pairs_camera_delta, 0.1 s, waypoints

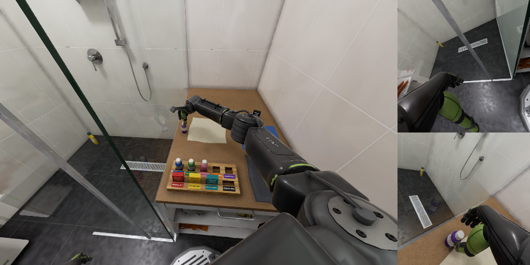R -101 -73 836, -11 69 71, -43 -68 59, 48, tips 15 16 125, 21 78 126, 4 79 125, -13 79 122, -28 81 109. L -404 517 468, 7 84 54, 45 46 -77, 96, tips 15 12 123, 21 -106 124, 4 -106 125, -13 -107 122, -28 -104 102. Base. Head -27 42. Camera 1421, 0 -74 -67

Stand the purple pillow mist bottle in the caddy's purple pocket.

R: position x=+0 y=+2 z=+2 thumb thumb_x=+0 thumb_y=+0 thumb_z=+0 index index_x=+0 index_y=+0 index_z=+0 middle middle_x=+0 middle_y=+0 middle_z=+0 ring ring_x=+0 ring_y=+0 ring_z=+0 little little_x=+0 little_y=-1 little_z=+0 | L: position x=+0 y=+1 z=+0 | base forward=-1 left=+0 turn_left=+0.0 | head pan=-0.2 tilt=-0.1
